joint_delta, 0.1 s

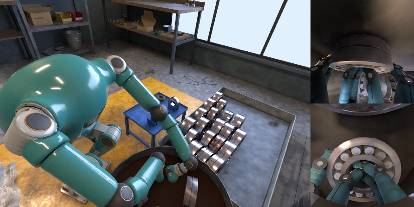R joints 102 29 -90 81 59 -66 -66, 486 13 204, 1 1 -100, -87 49 0, 0, tips 0 17 136, 12 -13 139, -12 -14 138. L joints 101 20 -81 29 -64 84 -42, 490 15 220, -64 -31 -71, 44 -90 -1, 123, tips 0 69 146, 12 -70 146, -12 -71 146. Torso joints 68. Base. Camera 585 -442 1114, -22 77 -60, 95 31 5

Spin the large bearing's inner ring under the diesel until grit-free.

R463492545480474479773501t500515485i500484488m500487490 L503507501514504503506485t500447499i500545503m500545503 T501 B500500500
